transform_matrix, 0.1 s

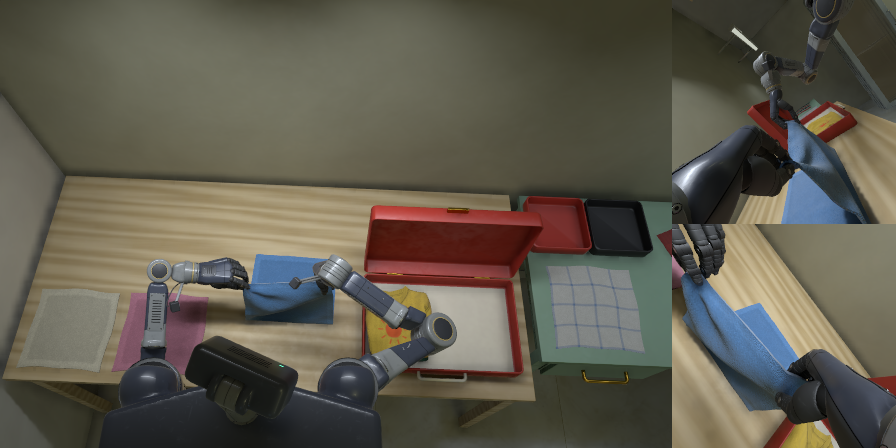R 414 -158 969, -30 -8 -95, 91 26 -31, 0, tips 15 44 122, 20 59 125, 4 55 124, -12 52 122, -27 54 109. L 429 77 969, 3 -59 -81, -5 81 -59, 0, tips 20 -47 122, 22 -60 127, 4 -49 123, -12 -49 122, -28 -51 110. Base. Camera -142 -152 2450, 46 -3 -89, -1 -100 3
right matrix: -0.271 0.913 -0.304 0.414 0.963 0.259 -0.080 -0.158 0.006 -0.315 -0.949 0.969; gripper: 0.000; thumb: 0.015 0.044 0.122; index: 0.020 0.059 0.125; middle: 0.004 0.055 0.124; ring: -0.012 0.052 0.122; little: -0.027 0.054 0.109
left matrix: -0.998 -0.048 0.029 0.429 -0.056 0.808 -0.587 0.077 0.005 -0.587 -0.809 0.969; gripper: 0.000; thumb: 0.020 -0.047 0.122; index: 0.022 -0.060 0.127; middle: 0.004 -0.049 0.123; ring: -0.012 -0.049 0.122; little: -0.028 -0.051 0.110
base: 0.000 0.000 0.000

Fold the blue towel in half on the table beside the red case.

right matrix: -0.246 0.916 -0.318 0.430 0.969 0.234 -0.075 -0.162 0.006 -0.327 -0.945 0.952; thumb: 0.019 0.067 0.110; index: 0.020 0.042 0.118; middle: 0.005 0.048 0.121
left matrix: -0.998 -0.054 0.036 0.446 -0.065 0.812 -0.580 0.074 0.002 -0.581 -0.814 0.953; thumb: 0.019 -0.069 0.109; index: 0.020 -0.037 0.118; middle: 0.005 -0.046 0.121
